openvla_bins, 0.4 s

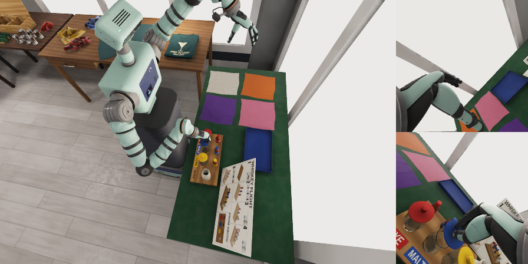R 39 49 1062, 10 48 87, 99 4 -14, 5, tips 13 29 105, 18 45 105, 3 48 106. L 178 -369 729, 6 49 87, -97 -17 16, 81, tips 13 10 103, 18 -89 104, 3 -90 105. Base. Camera 1129, -6 -48 -87

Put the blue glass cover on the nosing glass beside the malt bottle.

127 132 133 128 128 128 0 127 125 129 128 130 129 128 128 128 128 128 128 128 128 128 255 128 128 128 128 128 128 128 128 128 128 128 128
